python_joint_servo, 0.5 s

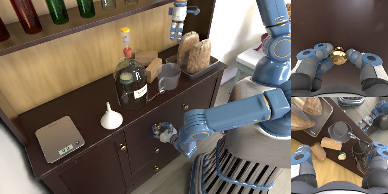R joints -2 22 11 85 -24 79 -72, 484 -182 1202, 0 0 -100, 0 100 0, 115, tips 0 -70 116, 15 69 117, -15 69 117. L joints 20 102 -4 81 -49 -78 73, 526 48 709, 84 -54 -11, -54 -84 -1, 22, tips 0 24 115, 16 -21 116, -16 -20 115. Torso joints 234. Camera 368 749 1625, 23 -70 -68, -96 -28 -4
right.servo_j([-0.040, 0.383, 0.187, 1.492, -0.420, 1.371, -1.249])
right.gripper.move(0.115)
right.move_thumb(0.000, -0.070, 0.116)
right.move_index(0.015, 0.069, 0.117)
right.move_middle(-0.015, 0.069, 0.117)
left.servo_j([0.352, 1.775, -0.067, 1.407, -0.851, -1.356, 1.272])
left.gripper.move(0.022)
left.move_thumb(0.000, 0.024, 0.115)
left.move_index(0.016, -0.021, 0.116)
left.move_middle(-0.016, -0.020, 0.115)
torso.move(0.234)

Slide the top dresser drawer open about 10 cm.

right.servo_j([-0.042, 0.382, 0.188, 1.493, -0.421, 1.371, -1.247])
right.move_thumb(0.000, -0.071, 0.116)
left.servo_j([0.428, 1.735, -0.160, 1.566, -0.912, -1.505, 1.228])
left.gripper.move(0.007)
left.move_thumb(0.000, 0.011, 0.107)
left.move_index(0.015, -0.012, 0.111)
left.move_middle(-0.014, -0.011, 0.110)
